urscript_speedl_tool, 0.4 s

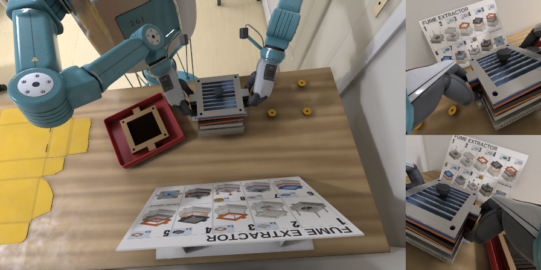R -82 623 346, 45 90 -2, 5 -4 -100, 20, tips 16 23 123, 15 71 124, 6 44 74. L 72 623 355, -43 90 -8, -8 5 100, 3, tips 16 -32 123, 17 -56 124, 6 -45 63. Base. Camera 705, -8 92 37, 100 9 0

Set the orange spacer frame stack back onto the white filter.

speedl(in_tool([0.000, 0.000, 0.000, 0.00, 0.00, 0.00]), a=5) # right
rq_move(193) # right
set_thumb([-0.001, -0.002, 0.004]) # right
set_index([0.000, 0.000, 0.000]) # right
set_middle([0.000, 0.000, 0.000]) # right
speedl(in_tool([0.000, 0.000, 0.000, 0.00, 0.00, 0.00]), a=5) # left
rq_move(185) # left
set_thumb([0.000, 0.037, 0.003]) # left
set_index([-0.002, -0.052, 0.002]) # left
set_middle([0.000, 0.003, 0.018]) # left
set_base([0.000, 0.000, 0.000])
